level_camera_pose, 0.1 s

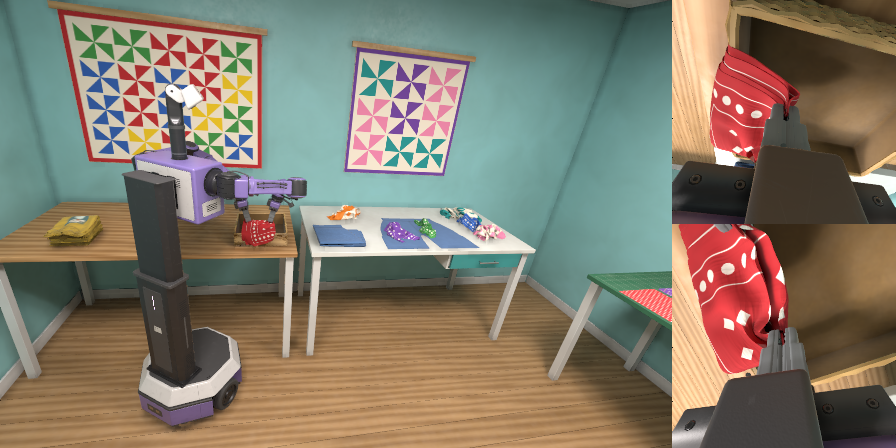R -308 740 1717, -26 96 0, 1 1 100, 5. L -432 739 1692, 25 97 6, -24 0 97, 4. Base. Camera 881, 4 39 92, 100 -9 0
R423685679474596500501501600005 L392685673525597506476500597004 B500500500

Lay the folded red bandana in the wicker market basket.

R422691687475597501506500600006 L391691681523597507469500595006
